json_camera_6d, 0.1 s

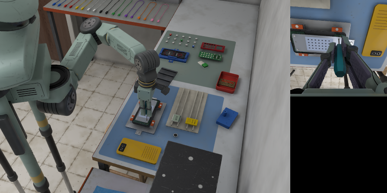R 8 56 1142, 1 73 69, -26 66 -70, 12. Base. Camera 926, -1 -73 -69
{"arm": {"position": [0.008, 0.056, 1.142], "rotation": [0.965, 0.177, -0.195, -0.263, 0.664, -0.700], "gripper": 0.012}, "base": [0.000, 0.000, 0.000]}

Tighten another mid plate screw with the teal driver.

{"arm": {"position": [0.007, 0.057, 1.143], "rotation": [0.740, 0.459, -0.491, -0.673, 0.513, -0.534], "gripper": 0.000}, "base": [0.000, 0.000, 0.000]}
